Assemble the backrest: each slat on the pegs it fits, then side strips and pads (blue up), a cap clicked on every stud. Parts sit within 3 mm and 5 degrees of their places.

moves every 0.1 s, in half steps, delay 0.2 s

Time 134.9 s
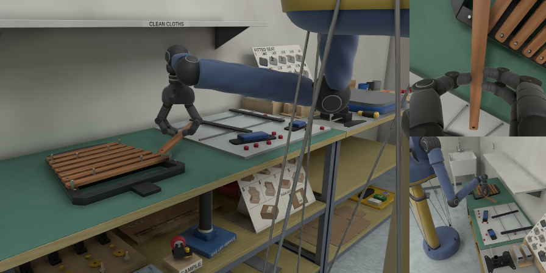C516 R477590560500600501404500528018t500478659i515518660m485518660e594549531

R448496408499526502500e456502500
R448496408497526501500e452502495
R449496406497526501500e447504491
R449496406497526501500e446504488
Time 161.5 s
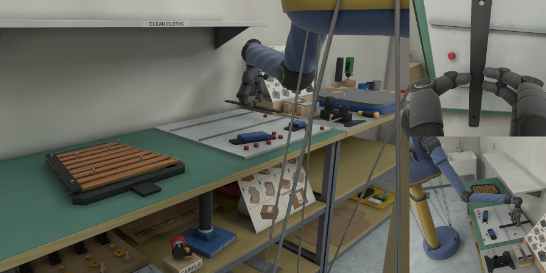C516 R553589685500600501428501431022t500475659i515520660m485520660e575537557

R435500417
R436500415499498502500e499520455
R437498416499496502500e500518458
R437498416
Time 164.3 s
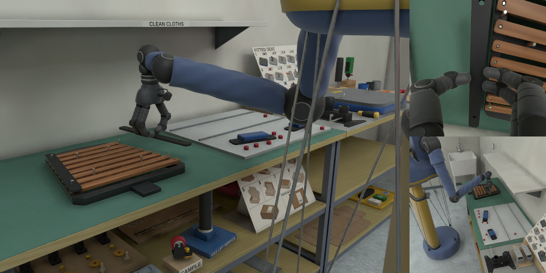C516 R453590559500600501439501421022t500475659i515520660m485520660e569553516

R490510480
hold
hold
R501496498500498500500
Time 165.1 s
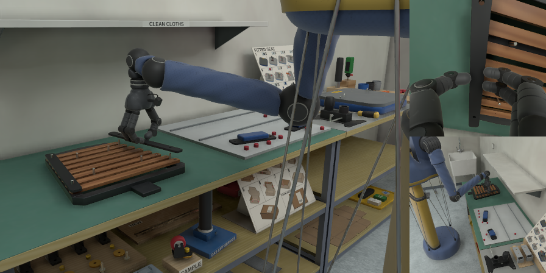C516 R449592554500600501440500420022t500475659i515520660m485520660e567553514

R501504498
R501512498
R501512498
R501510498
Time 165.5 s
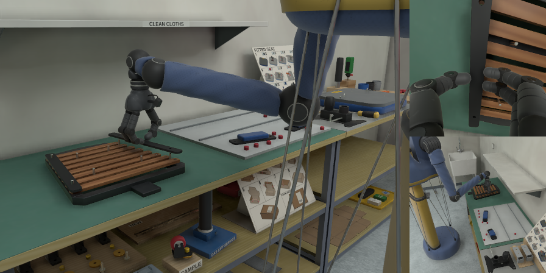C516 R449594554500600501440500420022t500475659i515520660m485520660e567553513

R501512498
R501514498
R502514496
R502510496
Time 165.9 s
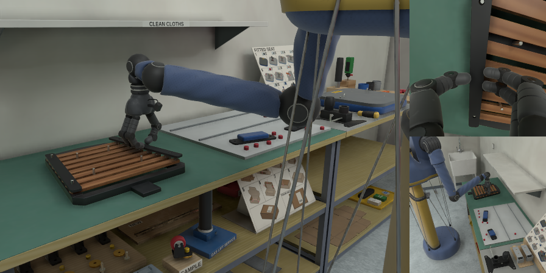C516 R449597554500600500440500420022t500475659i515520660m485520660e567554512

R501504498
Rt500506497i500497499m500497499
hold
hold
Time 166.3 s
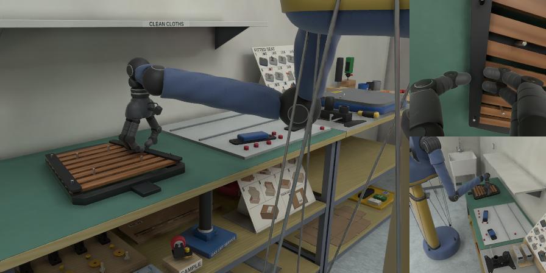C516 R448599554500600500440500420022t500475659i515520660m485520660e567554510

R501498498t500503498i500498499m500498499
Rt500499500i500499500m500499500
Rt500498500i500501500m500501500
Rt500497500i500503500m500503500
Rt500495500i500505500m500505500
Rt500492500i500509500m500509500
Rt500488504i500516506m500516506
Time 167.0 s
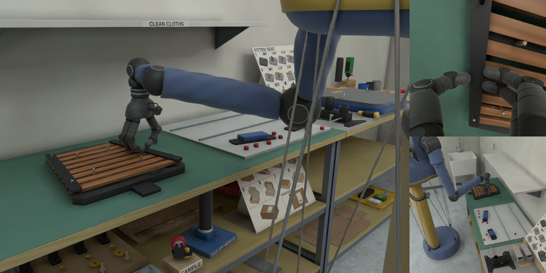C516 R448599554500600500440500420024t500474659i515521660m485521660e567554510

Rt500490506
hold
Ri500506503m500506503
Ri500505502
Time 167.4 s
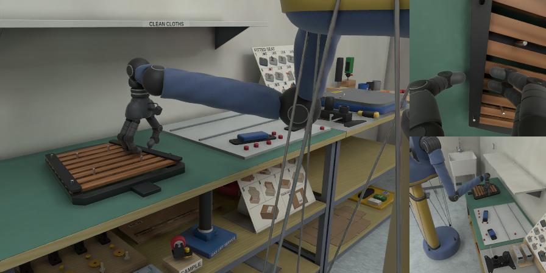C516 R448599554500600501440500420051t500461663i515535665m485535665e567554510

Ri500506503m500505502
Rm500505502
R502502496i500506503m500505502
R502494496t500499500m500505502
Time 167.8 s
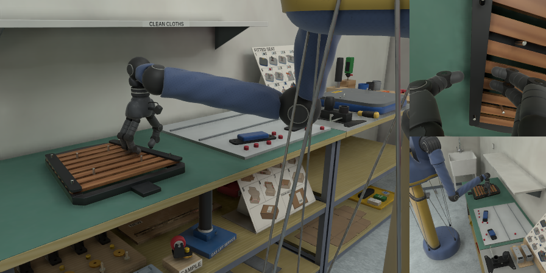C516 R448599554499600500440500420054t500460665i515537666m485537666e567554510

R502478496i500506503m500505502
R511462501501506498500i500504501m500501500
R524450509500516500500i500499499m500498499e516492536
R540458514500524500500i500497498m500497499e528494535
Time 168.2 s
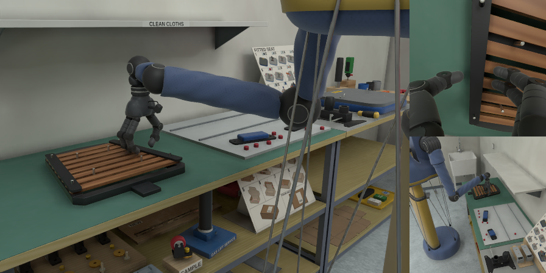C516 R449597554500600500440500420059t500460665i515542669m485542668e567554511

R552476522500530500500
R557490524500536500500i500498499
R561496526500538500500
R559498525498538499500
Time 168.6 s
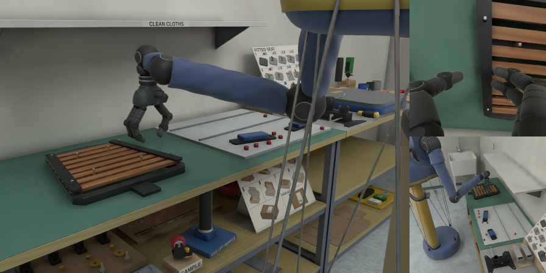C516 R456589557499600501427500432058t500459665i515540667m485540667e574553517

R559498525499538497500
R559496525501536498500e543494522
R561498526501536498500e546494519
R561498526500538500500e542494513
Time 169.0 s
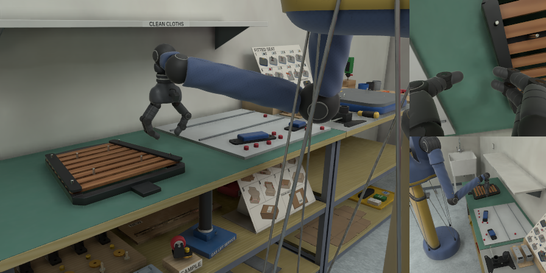C516 R469589563500600500410500456058t500459665i515540667m485539667e584553520

R561498526500538500500e541494510
R559496525501536498500
R559496525501536498500
R559498525500536500500
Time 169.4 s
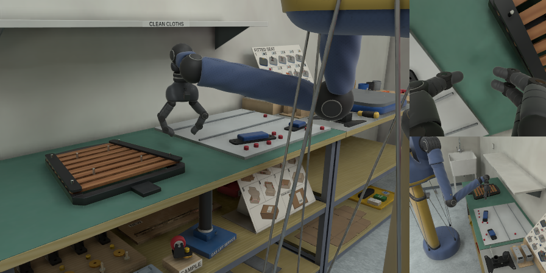C516 R483589570499600500401499483058t500459665i515540667m485539667e595551523

R560498523500536500500
R559496525501538498500
R561498526501538498500
R561498526499536497500e537490506
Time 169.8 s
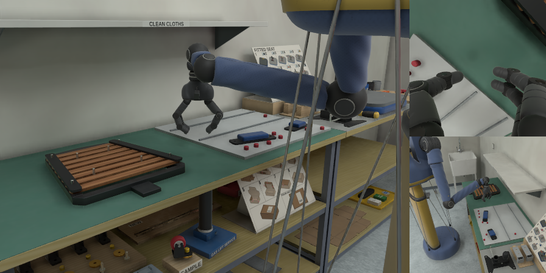C516 R496589576499600500401499511058t500459665i515540667m485539667e605550523

R559498525500536500500e536488508
R559498525500538500500e535490505
R559496525501538498500
R559496525501536498500
